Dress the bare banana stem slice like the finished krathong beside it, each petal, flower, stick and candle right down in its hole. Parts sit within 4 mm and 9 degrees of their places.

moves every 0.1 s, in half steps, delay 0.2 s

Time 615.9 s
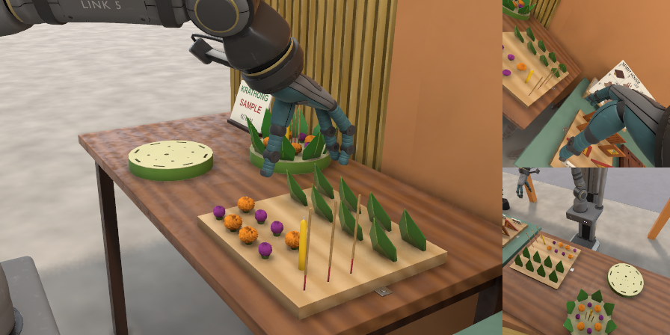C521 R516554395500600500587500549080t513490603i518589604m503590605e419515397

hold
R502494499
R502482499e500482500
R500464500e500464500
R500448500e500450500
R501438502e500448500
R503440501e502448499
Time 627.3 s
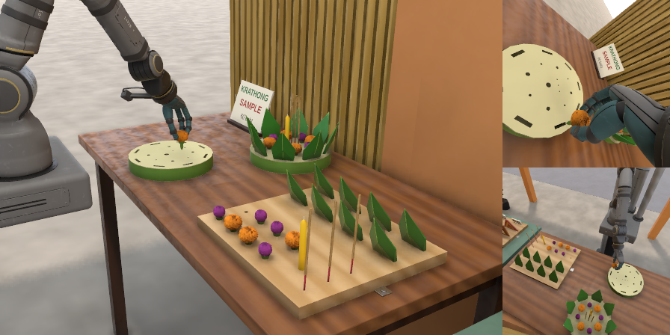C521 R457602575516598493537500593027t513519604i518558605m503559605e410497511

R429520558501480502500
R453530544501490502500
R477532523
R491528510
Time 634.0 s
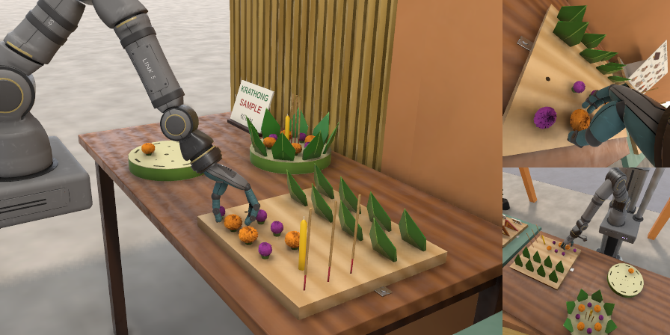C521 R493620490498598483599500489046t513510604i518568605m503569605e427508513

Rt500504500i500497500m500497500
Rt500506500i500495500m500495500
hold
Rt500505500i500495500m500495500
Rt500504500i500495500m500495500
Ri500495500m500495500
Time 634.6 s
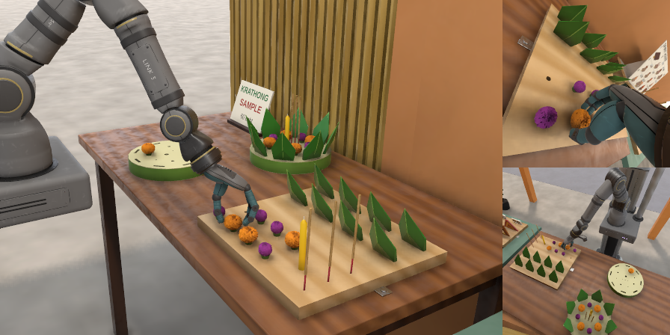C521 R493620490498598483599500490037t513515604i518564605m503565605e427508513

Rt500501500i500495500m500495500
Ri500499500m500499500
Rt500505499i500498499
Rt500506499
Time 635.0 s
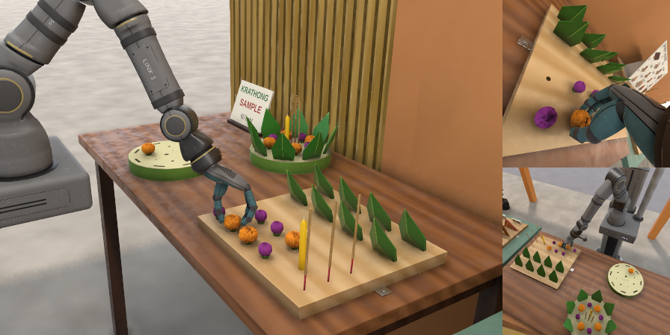C521 R493620490498598483599500490031t513516605i518560606m503560605e427508513

R500496500t500507499i499496499m500498499
R501480502t500505499m500497499
R501460502
R499438507
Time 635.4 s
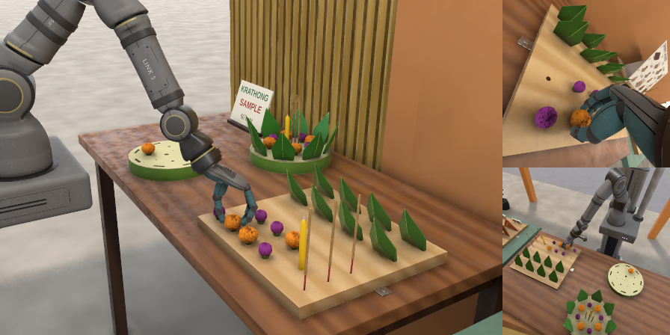C521 R493620490498598483599500490029t513518604i518559605m503561605e427508513

R493428518500498500500i500497500
R481432547500492500500
R466448579500486500500
R455466610500476500500
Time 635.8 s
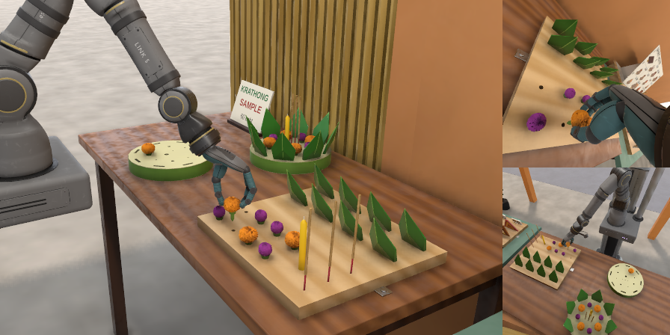C521 R493609492498599483600500490028t513518604i517559605m503560605e420503513

R448480628500468500500
R443492639500460500500
R440496642499456503500
R440498642501454502500
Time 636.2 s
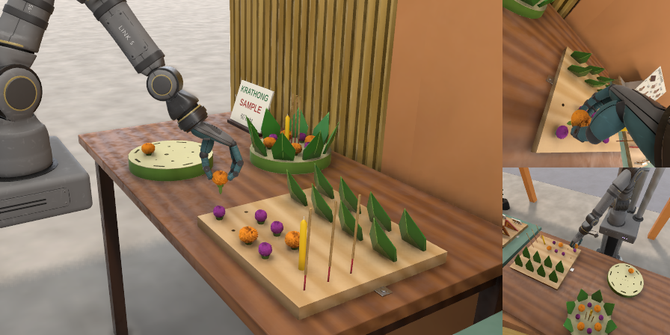C521 R485603511501598483600499505028t513518604i517558605m503559605e408499520

R440496642501454502500
R442496640500454500500
R442496640500454500500
R442496640500452500500
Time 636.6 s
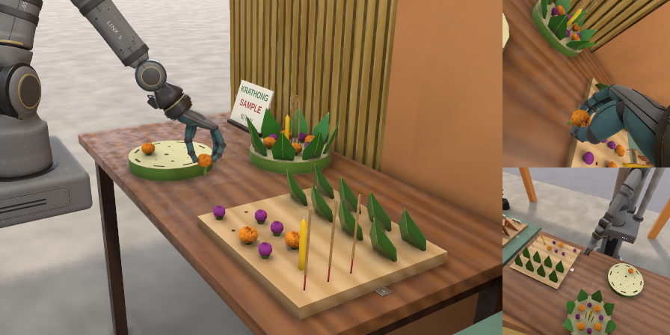C521 R475603536505598483595500532028t513519604i517558605m503559605e399497524

R442496640501452502500
R442496640501454502500
R442496640503454501500
R442496640502454499500
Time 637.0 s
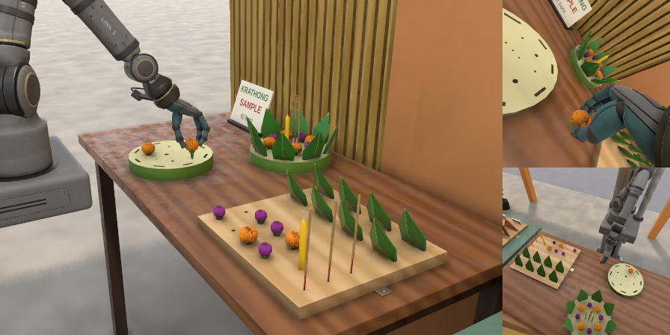C521 R465602561510598485582500557027t513519604i517558605m503559605e393498527

R441496638502454499500
R441496638501458502500
R444498634501462502500
R450504619501472502500
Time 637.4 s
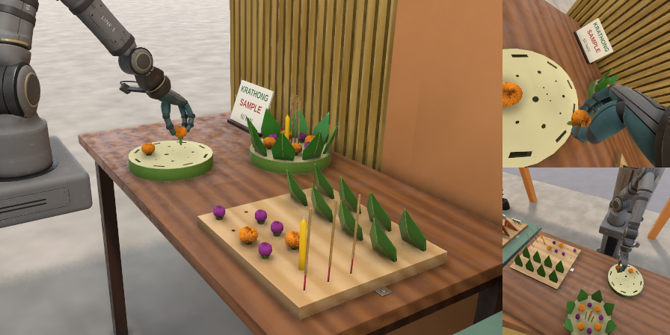C521 R456602582514598488566500575027t513519604i517558605m503559605e392499532

R458512600502480499500
R468522574
R480530550
R491532525501498502500
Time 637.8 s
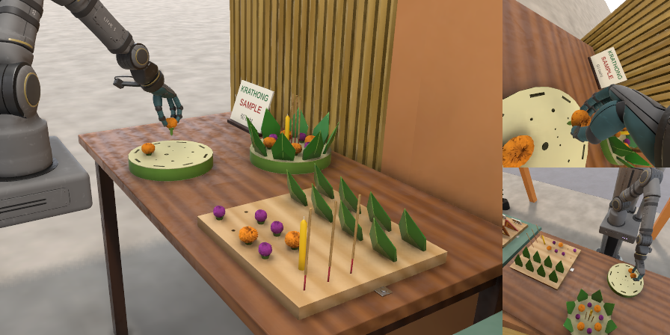C521 R447602604515598490550501586027t513519604i517558605m503559605e392504539

R498528510
R501516502
hold
hold
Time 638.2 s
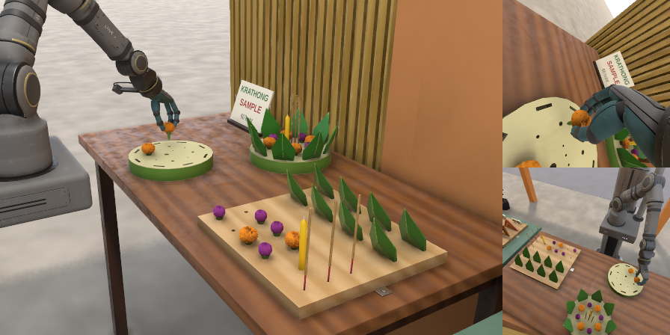C521 R444608611515598491548501588027t513519604i517558605m503559605e392508545

R501500497
hold
R501502497502500499500
R501510497506500500500
R500516496510500502500
R500520496510500502500
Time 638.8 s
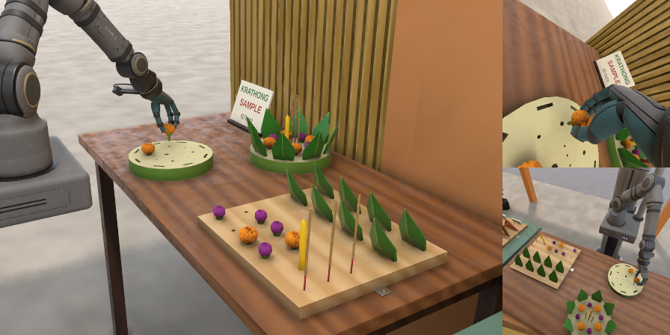C521 R444609611515598491548500588027t513519604i517558605m503559605e392509545

R501518497
R501518497t500504500i500497499
R502516499
R502516499
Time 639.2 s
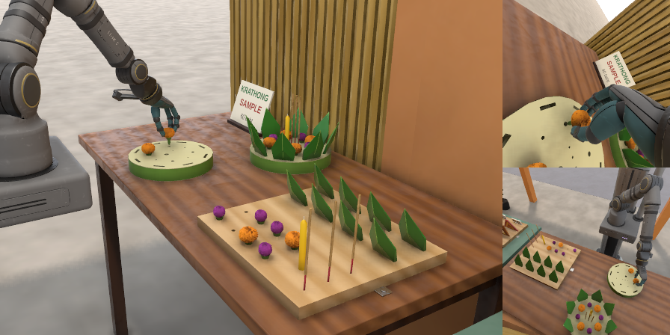C521 R444612611514599496548496587027t513519604i517558605m503559605e395509545

R502518499
R501518497
R502514499
hold
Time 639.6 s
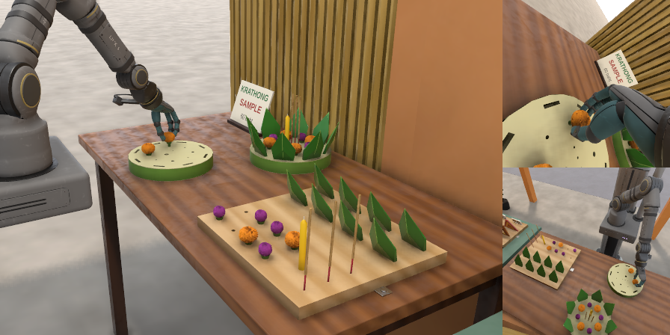C521 R444615611514599496548496587027t513519604i518558605m503559605e396511546

hold
hold
hold
Rt500501500i500499500m500499500
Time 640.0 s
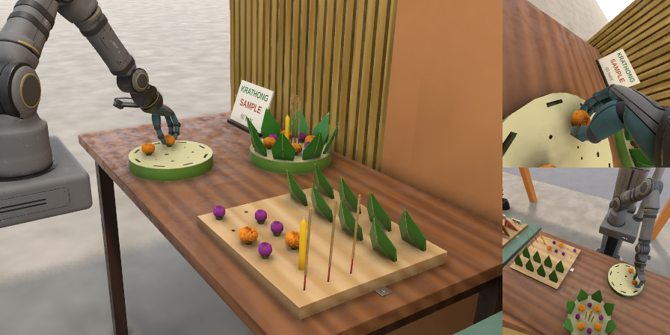C521 R444617611514599496548496587027t513519604i518558605m503559605e397512547

Rt500499500i500501500m500501500
Rt500498500i500502500m500502500
Rt500498500i500502500m500503500
Rt500497500i500503500m500503500
Rt500495500i500506500m500506500
Rt500494500i500508500m500507500
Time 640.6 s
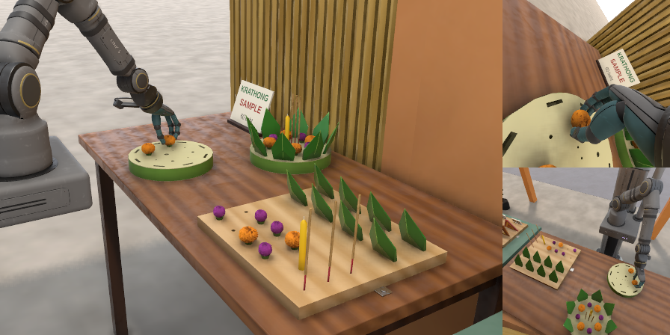C521 R444617611514599496548496587031t512517605i518560605m503561605e397512547

hold
hold
hold
hold
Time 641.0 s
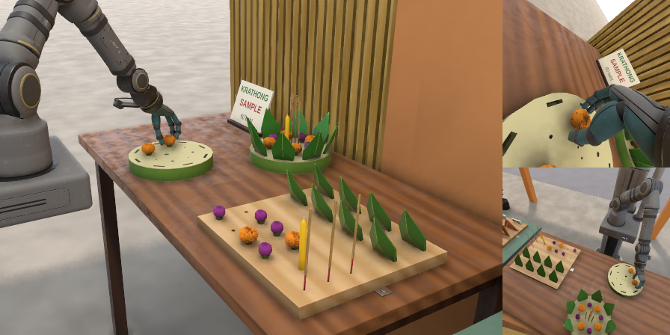C521 R444617611514599496548496587045t512511605i518568605m503568605e397512547

R501496497
R501484497
R501470497
R504452490
R510442476500502500500
R525448446500506500500
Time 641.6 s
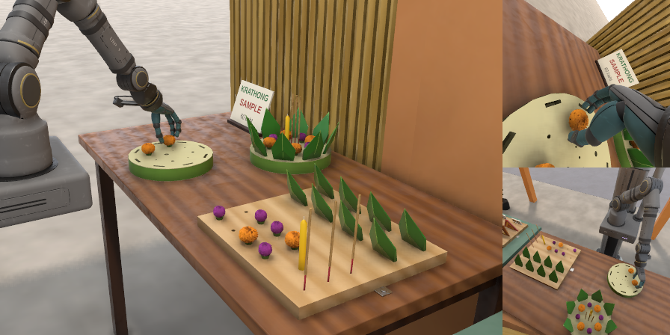C521 R444615611514599496548496588045t512510605i518568605m503569605e397510546

R539462416500512500500
R554480386498522501500
R559492367498532501500
R564500358498540501500
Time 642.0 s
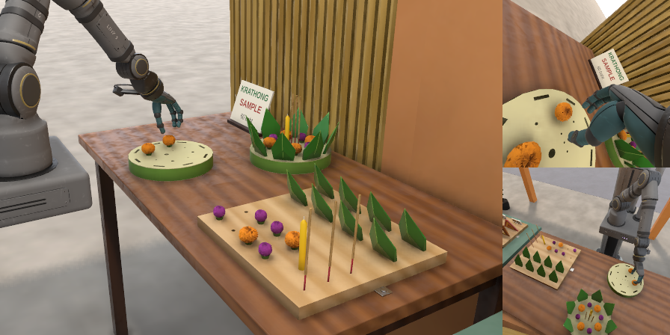C521 R447606603514599496551496586045t512510605i518568605m503569605e396504538

R564502354498546501500
R567502355497548499500
R565502355496548500500
R565504355496548500500
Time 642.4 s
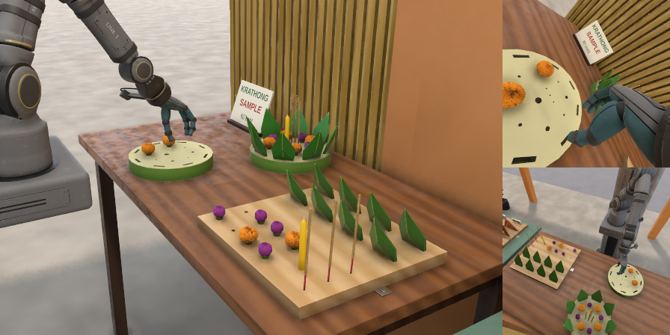C521 R456606583513599493565496576045t512510605i518568605m503569605e397499530

R567504355496548502500
R567504355498548501500
R567504355498548501500
R567504355498548501500
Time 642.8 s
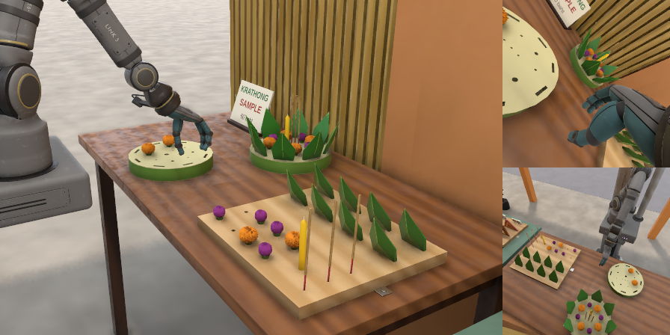C521 R468606554510599488586498551045t512510605i518568605m503569605e398498526

R567504355496548502500
R566502353496548502500
R566502353498548501500
R566502353498546501500
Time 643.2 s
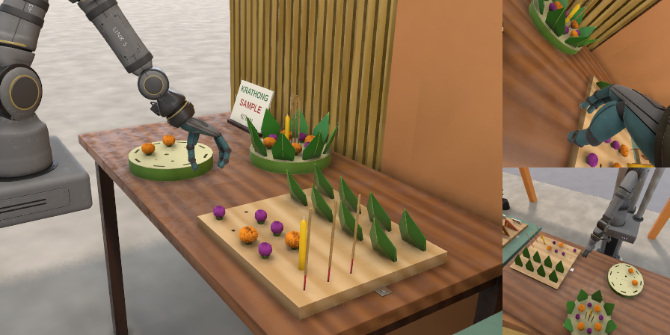C521 R479607528505599485597499524045t512510605i518568605m503569605e405498522

R567504355498546501500
R564506358498540501500
R560510364497532499500
R553520382497520499500
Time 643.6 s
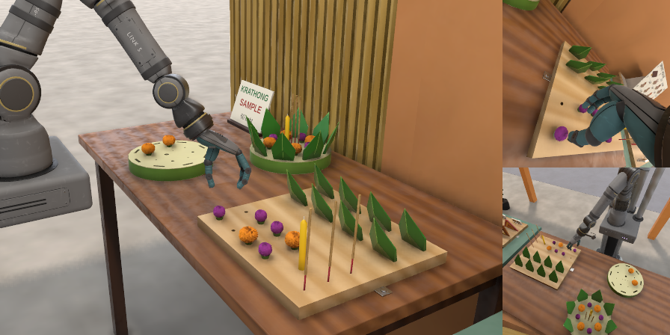C521 R489607506500599484600500499045t512510605i518568605m503569605e414501519

R541532407497512499500
R526544443
R512552471500502500500
R503548492
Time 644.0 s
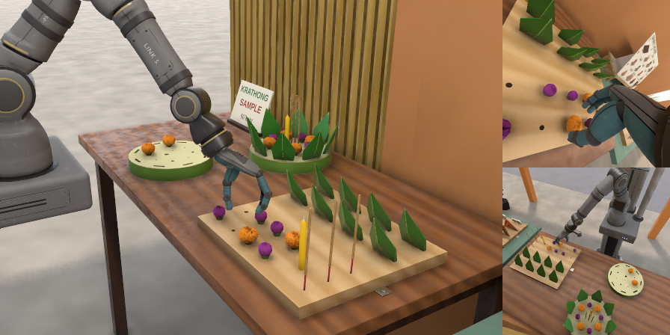C521 R499609483496598483598500481045t512510605i518568605m503569605e425506511

R500538500
hold
R501508502
R500502500
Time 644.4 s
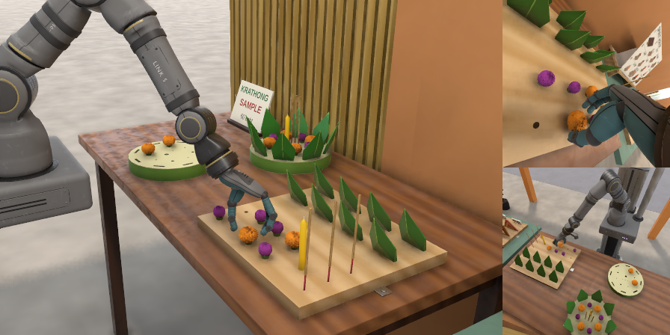C521 R501619478496598483598500479045t512510605i518568605m503569605e431511508

hold
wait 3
Rt500506500i500495500m500495500
hold
Ri500495500m500495500
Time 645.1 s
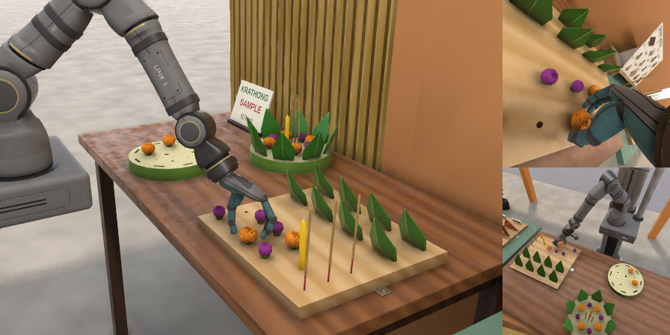C521 R501620478496598483598500479045t512510605i518568605m503569605e432511508

Rt500505500i500495500m500495500
Rt500504500i500495500m500495500
Rt500504500i500496500m500495500
Rt500499500i500495500m500501500
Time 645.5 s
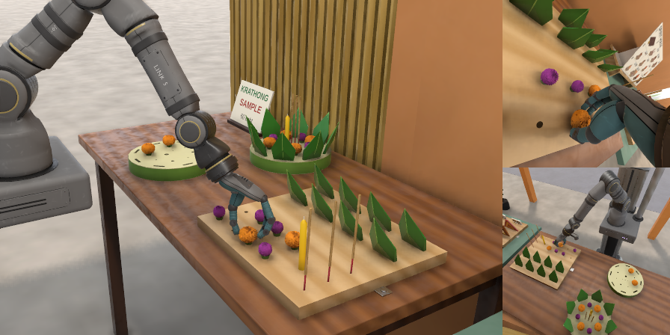C521 R501620478496598483598500479034t512516605i518562605m503563605e432511508

Rt500503499i500499500m500499500
Rt501507499i500498500
Rt501506499
R500488500m500498499
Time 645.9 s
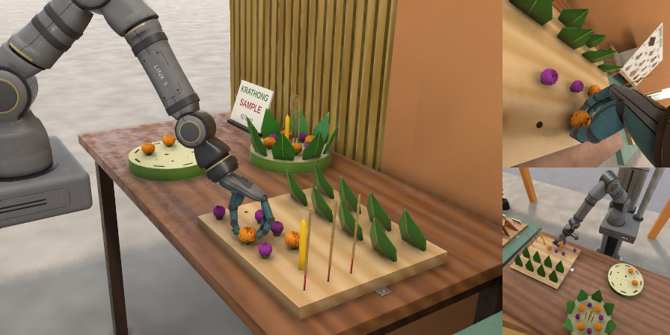C521 R501620478496598483598500479031t512516605i518559605m503562605e432511508

R500468500i500497499m500497499
R499448507t500504499
R495436519500498500500
R487440547500494500500
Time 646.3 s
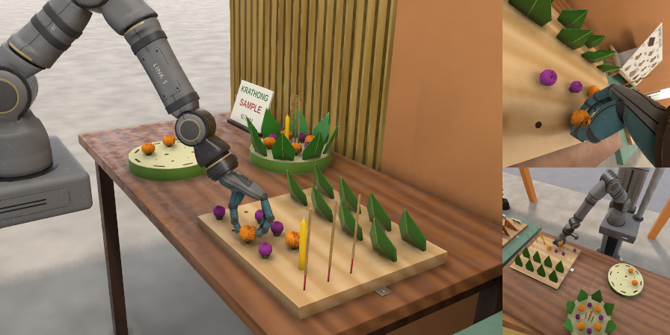C521 R501619478496598483598500479029t513519604i518560606m503561605e431510508

R475452580500488500500
R463468613500480500500
R455482636500468500500
R452490648500460500500
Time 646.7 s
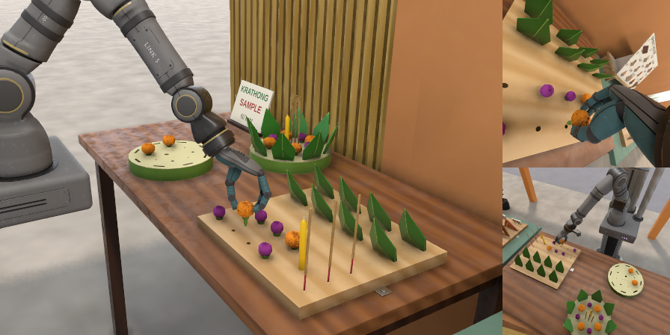C521 R500609482497598483598500481028t513519604i518559605m503560605e423505512

R451492653500454500500t499504500
R450494654501454502500
R450494654501452502500t499505500i500497500
R448494654501452502500t500505499
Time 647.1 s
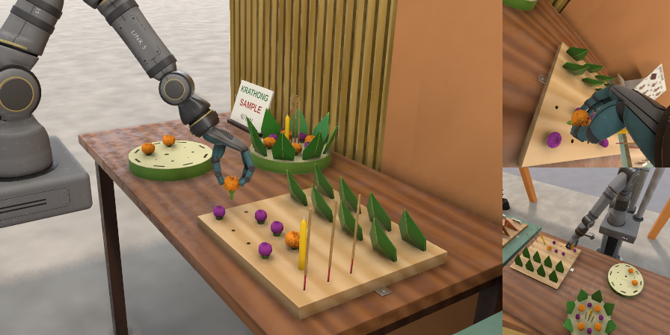C521 R491605509501598482600499504028t513519604i518559605m503560605e412501521

R450492654500452500500i500496500m500497500
R449492652500454500500
R449492652500454500500
R449492652501452502500
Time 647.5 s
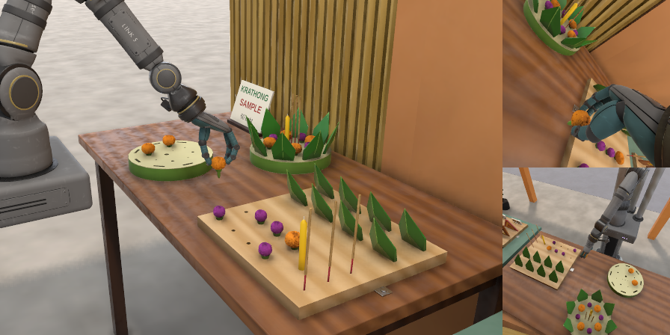C521 R484604533505598483596500528027t512519605i518559605m503560605e404499525

R450492654501452502500
R449492652501454502500
R449492652502456499500
R452496644502462499500
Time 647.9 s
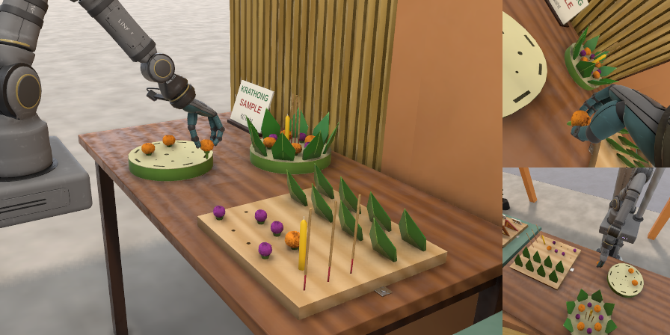C521 R474603563510598485582501557027t512519604i518558606m503560605e400500529

R457502631502470499500
R466512605501482502500
R475524575501490502500
R484530546
